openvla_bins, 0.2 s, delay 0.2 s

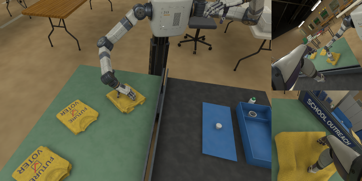R -71 46 1286, 2 70 71, 100 1 -4, 96, tips 15 -11 122, 21 105 124, 4 106 125, -13 106 121, -28 103 103. L 417 -390 947, -38 68 63, 92 20 34, 96, tips 15 12 123, 21 -104 125, 4 -107 126, -12 -107 122, -28 -105 102. Camera 1769, 0 -70 -71

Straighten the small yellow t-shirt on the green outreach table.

128 128 128 128 130 130 228 128 128 128 128 126 129 128 128 128 128 128 128 128 128 128 128 128 128 128 128 128 255 128 128 128 128 128 128 128 128 128 128 128 128 128 128 128
